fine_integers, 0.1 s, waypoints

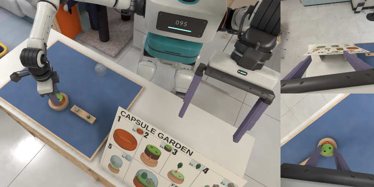R 505 -457 53, 0 1 -100, -89 -46 0, 48. L 636 97 388, 48 -12 -87, -24 -97 0, 128. Base. Camera 864 -54 843, -51 -6 -86, -21 98 6
50543,-45659,5344,-26809,16275,13,4766,63571,9679,38793,29587,-3612,7885,12800,0,0,0

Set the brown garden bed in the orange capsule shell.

50543,-45659,5744,-26806,16266,25,6466,63487,9594,38753,29566,-3695,7886,12800,-25,5,-2
